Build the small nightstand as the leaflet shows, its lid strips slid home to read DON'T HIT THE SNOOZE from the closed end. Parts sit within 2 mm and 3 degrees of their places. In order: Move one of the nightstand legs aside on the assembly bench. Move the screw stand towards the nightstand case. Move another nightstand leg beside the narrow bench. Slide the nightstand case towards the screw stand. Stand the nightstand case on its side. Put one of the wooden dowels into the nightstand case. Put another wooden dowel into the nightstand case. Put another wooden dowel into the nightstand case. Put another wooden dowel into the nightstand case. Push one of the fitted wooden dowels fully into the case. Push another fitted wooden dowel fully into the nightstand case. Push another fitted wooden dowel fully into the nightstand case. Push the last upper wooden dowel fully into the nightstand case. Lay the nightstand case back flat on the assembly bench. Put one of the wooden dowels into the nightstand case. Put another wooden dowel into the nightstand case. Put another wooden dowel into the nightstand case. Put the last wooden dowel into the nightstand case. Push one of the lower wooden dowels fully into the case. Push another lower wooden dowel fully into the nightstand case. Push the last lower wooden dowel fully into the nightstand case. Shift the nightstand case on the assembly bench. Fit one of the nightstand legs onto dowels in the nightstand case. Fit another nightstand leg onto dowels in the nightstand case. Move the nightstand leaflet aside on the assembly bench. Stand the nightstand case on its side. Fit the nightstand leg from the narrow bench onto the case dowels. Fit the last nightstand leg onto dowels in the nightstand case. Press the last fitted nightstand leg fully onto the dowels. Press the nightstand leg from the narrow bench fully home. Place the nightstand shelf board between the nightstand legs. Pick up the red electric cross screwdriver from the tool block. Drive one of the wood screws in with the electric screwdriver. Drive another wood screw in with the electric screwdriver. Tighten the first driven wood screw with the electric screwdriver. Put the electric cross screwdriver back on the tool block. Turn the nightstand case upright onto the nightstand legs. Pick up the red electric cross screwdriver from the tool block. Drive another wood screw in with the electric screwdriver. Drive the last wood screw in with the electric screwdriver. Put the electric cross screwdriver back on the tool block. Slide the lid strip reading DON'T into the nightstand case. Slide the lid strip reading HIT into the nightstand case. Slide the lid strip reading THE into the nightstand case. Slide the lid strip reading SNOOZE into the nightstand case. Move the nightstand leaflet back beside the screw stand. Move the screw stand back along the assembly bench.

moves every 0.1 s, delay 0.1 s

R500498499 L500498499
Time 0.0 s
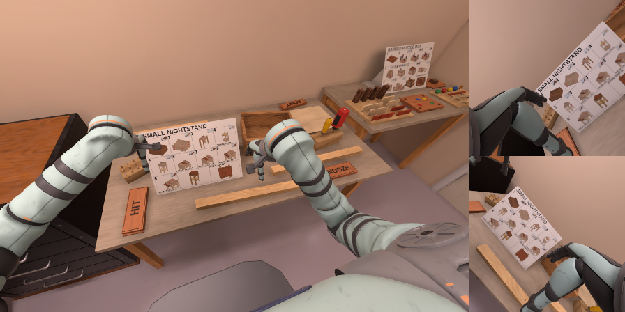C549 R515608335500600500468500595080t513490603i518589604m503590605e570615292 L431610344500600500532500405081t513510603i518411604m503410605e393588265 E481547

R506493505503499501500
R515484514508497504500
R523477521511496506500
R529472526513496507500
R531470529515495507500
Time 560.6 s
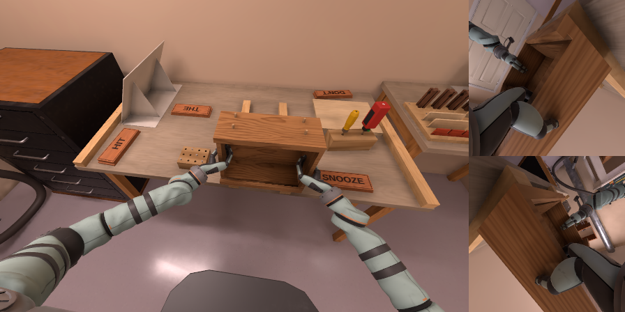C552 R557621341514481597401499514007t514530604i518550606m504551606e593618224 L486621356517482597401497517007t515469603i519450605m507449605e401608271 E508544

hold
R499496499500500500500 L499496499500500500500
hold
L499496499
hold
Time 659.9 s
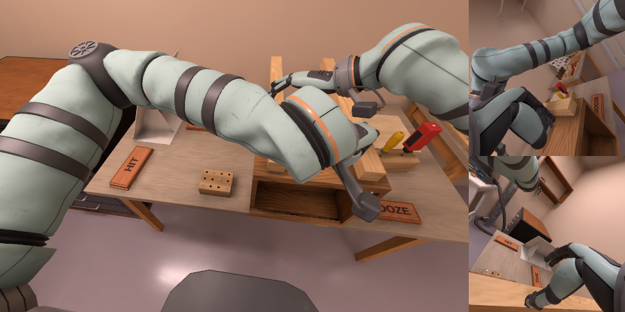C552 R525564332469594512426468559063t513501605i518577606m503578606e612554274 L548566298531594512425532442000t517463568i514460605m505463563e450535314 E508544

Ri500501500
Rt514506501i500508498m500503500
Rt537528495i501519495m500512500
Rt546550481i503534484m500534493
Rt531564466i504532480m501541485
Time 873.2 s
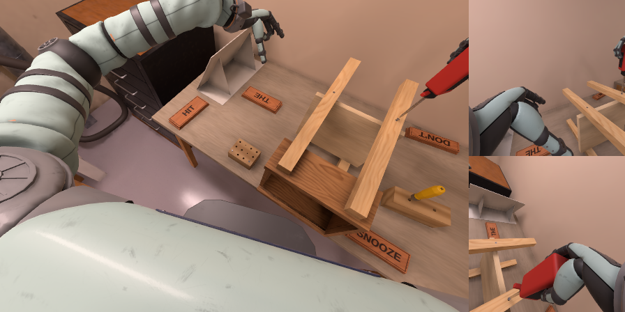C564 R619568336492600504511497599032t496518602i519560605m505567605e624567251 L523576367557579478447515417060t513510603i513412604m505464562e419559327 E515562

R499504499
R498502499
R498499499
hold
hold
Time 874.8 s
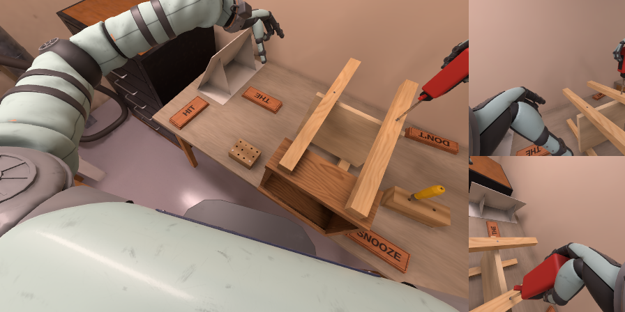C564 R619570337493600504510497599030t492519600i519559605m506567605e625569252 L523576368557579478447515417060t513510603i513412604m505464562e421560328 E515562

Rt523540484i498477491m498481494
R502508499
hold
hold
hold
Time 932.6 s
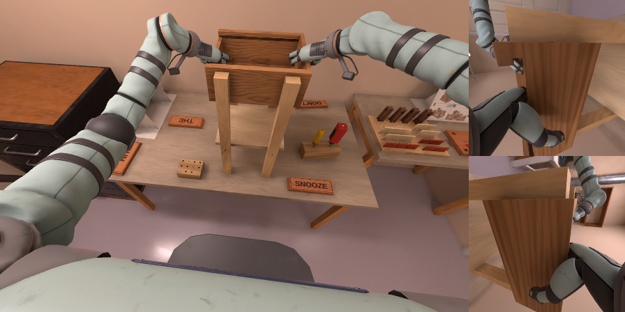C556 R554582396508571570401499512041t513512604i518566605m503566605e599543296 L483587404507570571401500511042t513488604i518433605m503434605e430578315 E506556

R497476475 L497477475
R497476475 L497476475
R498482482 L498482482
R499491492 L499491492
hold
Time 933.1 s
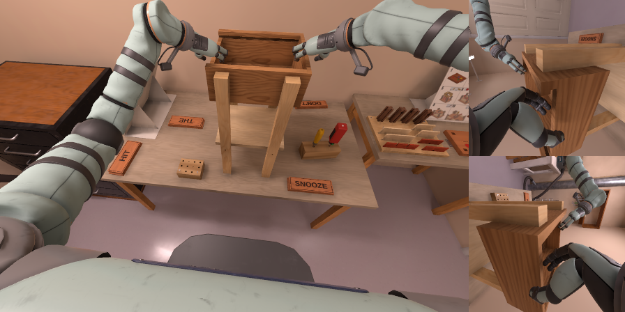C556 R553572386508571570401499512041t513512604i518566605m503566605e606533290 L481577395507570571401500511042t513488604i518433605m503434605e423579314 E506556

hold
hold
hold
R499497496
R499496496 L499497496
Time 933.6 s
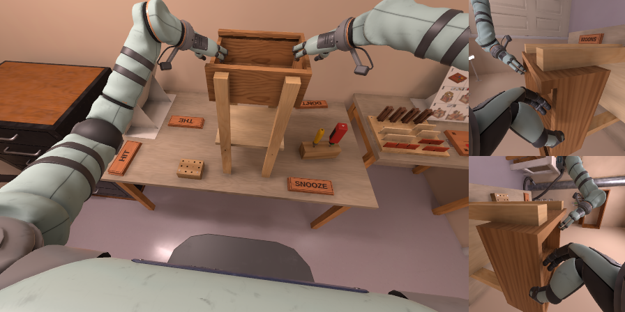C556 R553572386508571570401499512041t513512604i518566605m503566605e606533289 L481577395507570571401500511042t513488604i518433605m503434605e423579313 E506556

R499497497 L499497496
hold
hold
L500484499
L500469499
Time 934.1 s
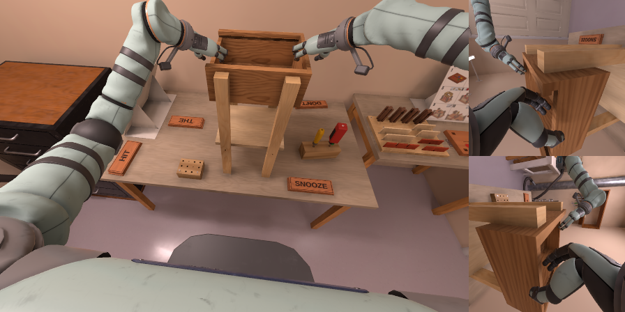C556 R553572386508571570401499512041t513512604i518566605m503566605e606533290 L481576394507571571401500511042t513488604i518433605m503434605e423579313 E506556

L499459498
L500453497
L500450497
L500450498e509467510
L499451499
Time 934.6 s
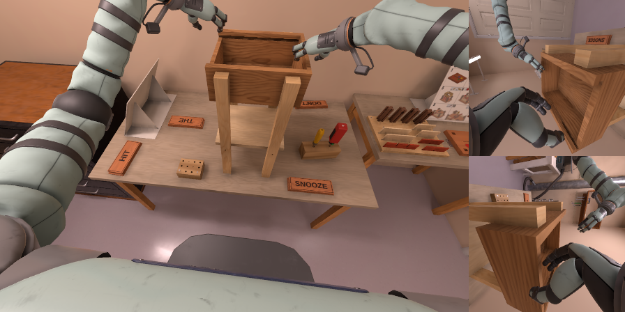C556 R553572385508571570401499512041t513512604i518566605m503566605e606533289 L481552394507570571401500511042t513488604i518433605m503434605e423564318 E506556

L500451499
L500452498
L499454497
L499461497
L499470498
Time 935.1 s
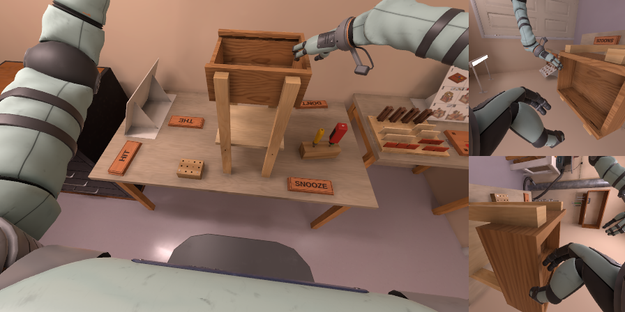C556 R553572385508571570401499512041t513512604i518566605m503566605e606533289 L481527394508571570401500511042t513488604i518433605m503434605e427545321 E506556

L499483498
hold
L500498499
hold
hold
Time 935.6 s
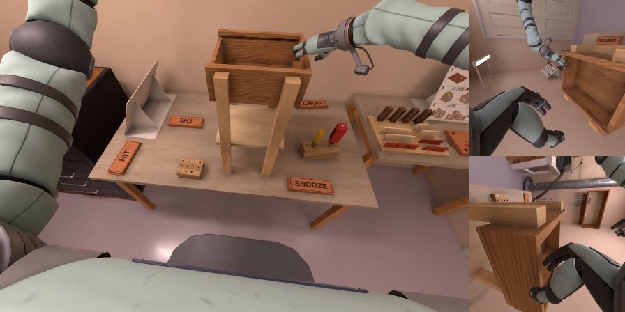C556 R553572386508571570401499512041t513512604i518566605m503566605e606533289 L481521394507570571401500511042t513488604i518433605m503434605e429538321 E506556

L500499498501501499500
L502499498502503498500
L505499499504505496500
L508499499507508493500e496510500
Re497497502 L510498498509510491500e491513499
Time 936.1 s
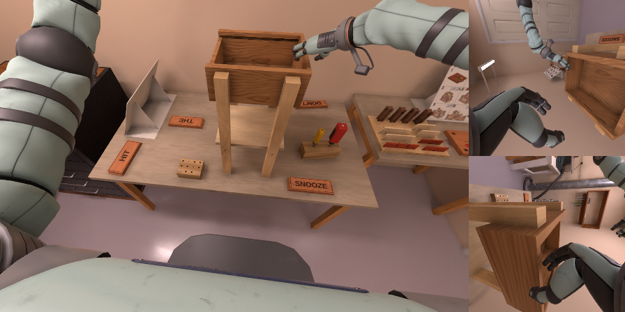C556 R553572385508571570401499512041t513512604i518566605m503566605e606533289 L483521394515567573401504517042t513488604i518433605m503434605e429540322 E506556

L510497496511511488500e491517499
L511494494512511484500e490521498
L510492492513511480500e488524497
L507488489513510476500e487526496
L502485488512508473500e485528493
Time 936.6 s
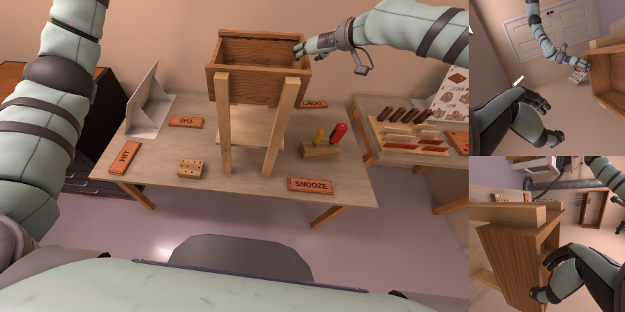C556 R553572385508571570401499512041t513512604i518566605m503566605e606532289 L491517391549536579413529541042t513488604i518433605m503434605e421552320 E506556

L494483488511505470500e484530491
L485483489508502467500e484532489
L475486491503498465500e483532487
L466491496498493464500e482532484
L458500502492489466500e483532482
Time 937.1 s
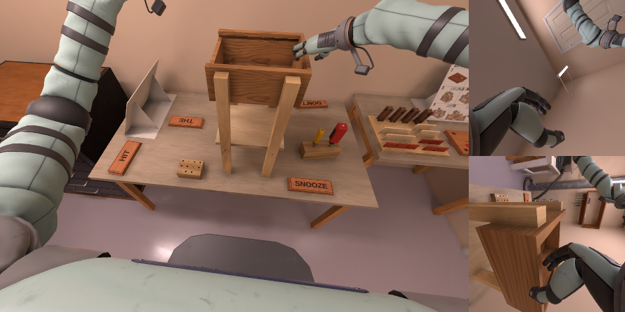C556 R553572385508571570401499512041t513512604i518566605m503566605e606532289 L483509387559497581440565546042t513488604i518433605m503434605e413565315 E506556

L454514507486486468500e484532480
L452528511480485472500
L454543512474484478500e485528476
L460556509470484483500e485526475
L467569503466487489500e486523475
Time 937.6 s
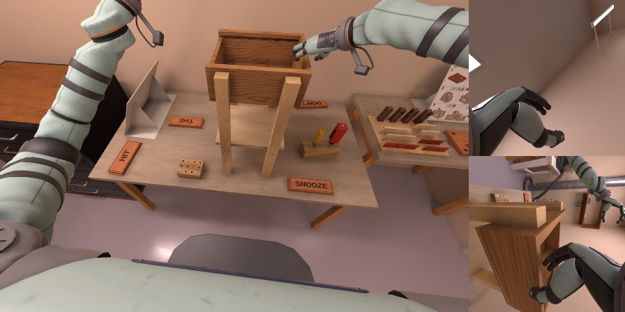C556 R553572386508571570401499512041t513512604i518566605m503566605e606532289 L458524393533506594475597502042t513488604i518433605m503434605e402581303 E506556

L474576495465489494500e486521474
L482578487464492499500e486516475
L489577478464496502500e487512476
L494573470466500505500e488510478
L498565465469502507500e489508480
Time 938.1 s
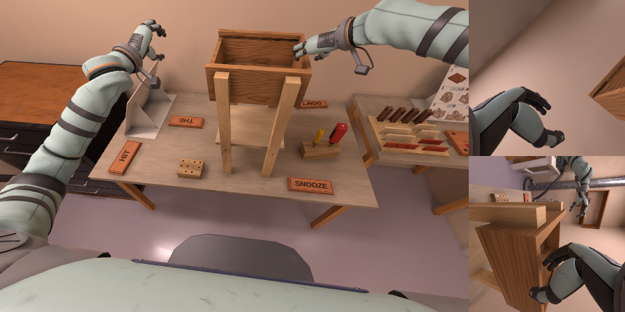C556 R553572386508571570401499512041t513512604i518566605m503566605e606532290 L447568386520563575483578439042t513488604i518433605m503434605e394592289 E506556

L500555462472504508500e491506483
R500498499 L500544463476506507500e492503485
L501535467481506506500e494502488
L501526473485505505500e495501492
L500516480490504504500e497500495
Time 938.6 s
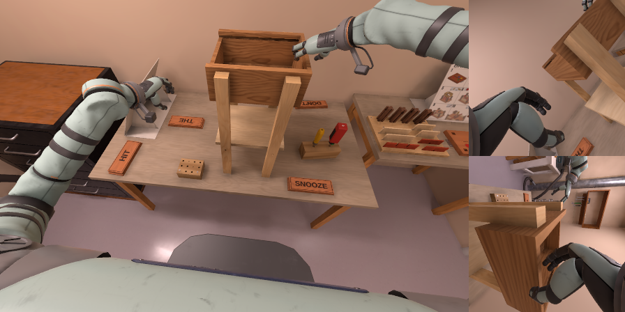C556 R553571386508571570401499512041t513512604i518566605m503566605e606532290 L446596367514591539469542415042t513488604i518433605m503434605e389595278 E506556

L500508488494502502500e499500498
L501502495497501501500
L501499499
hold
hold
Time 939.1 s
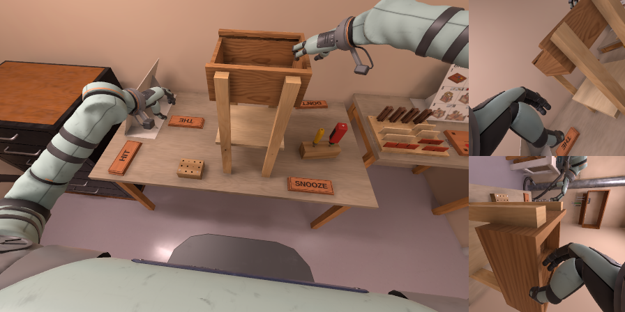C556 R553571386508571570401499512041t513512604i518566605m503566605e606532290 L446600362512594531465534413042t513488604i518433605m503434605e388595277 E506556

hold
hold
hold
L501499500
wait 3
R500495498 L493485498503500499500t500505500i500495500m500494500
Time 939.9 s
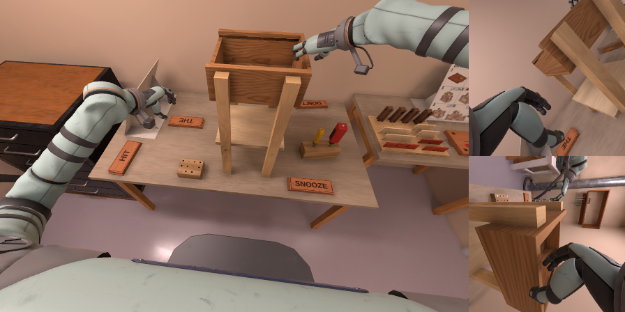C556 R553571386508571570401499512041t513512604i518566605m503566605e606532290 L446600363512594531465534413042t513488604i518433605m503434605e388595277 E506556

R500491498 L484471497506500498500t500511500i500489500m500489500
R500488498 L479462496507500497500
R500486498 L477458496508500496500
R500485498 L476457497509500497500
R500484499 L476456497509500497500e488486492
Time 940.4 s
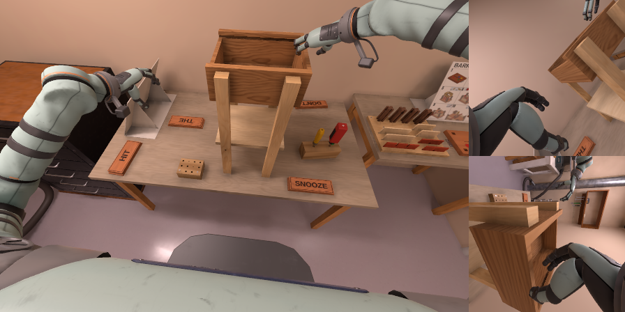C556 R553567386508571570401499512041t513512604i518566605m503566605e606530290 L437583362517589542467546417063t513498604i518423605m503423605e382589274 E506556

R501483499 L476456497509500497500e490488493
R501483499 L476456497509500497500e490487493
R501485499 L477457497509500497500e491488494
R500486498 L476456497509499496500e493488496
R500487498 L477456496508499496500e494489498
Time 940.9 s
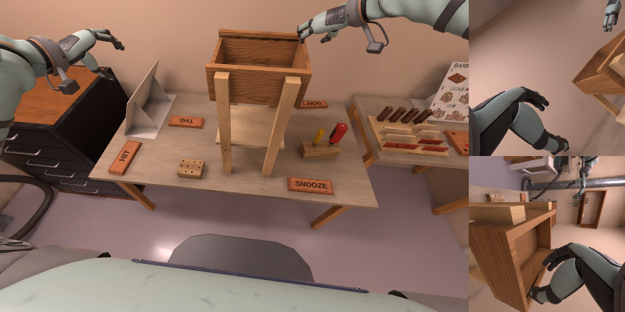C556 R553559386508571570401499512041t513512604i518566605m503566605e605527289 L424559362522580556470561426063t513499604i518422605m503423605e375581269 E506556

R501488499 L478458496508500497500e496490500
R501491499 L481465497507500498500
R501493498 L486473498506500498500
R501495498 L494485498
R501497499 L499494499
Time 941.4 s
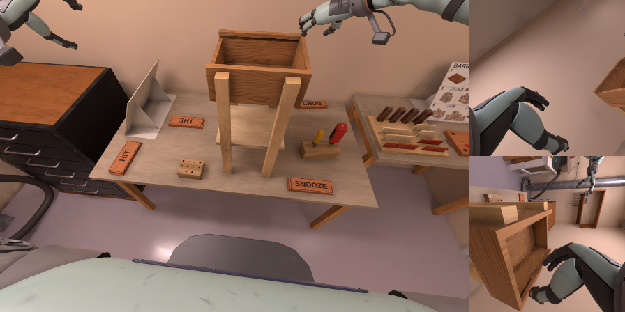C556 R553554386508571570401499512041t513512604i518566605m503566605e605525289 L413541361526571566474571434063t513499604i518422605m503423605e373576269 E506556

hold
hold
L501499498
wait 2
R502499499
hold
